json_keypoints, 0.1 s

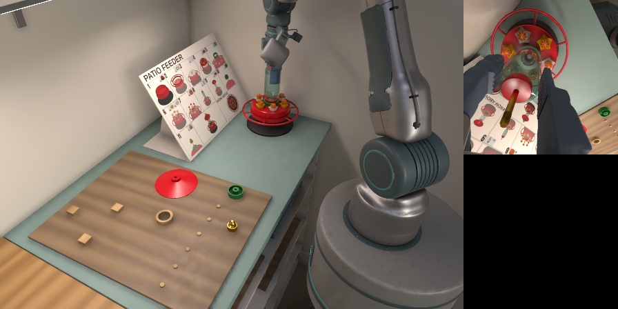R 458 -348 188, -1 1 -100, -55 83 1, 53. Base. Camera 64 645 694, 39 -69 -61, -88 -48 -1
{"arm": {"points": [459.4, -349.8, 308.4, 478.5, -378.8, 187.9, 438.0, -318.0, 189.0]}, "base": [0.0, 0.0, 0.000]}

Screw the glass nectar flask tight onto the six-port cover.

{"arm": {"points": [463.6, -346.1, 309.9, 474.2, -374.9, 189.7, 449.9, -316.6, 190.1]}, "base": [0.1, 0.0, 0.000]}
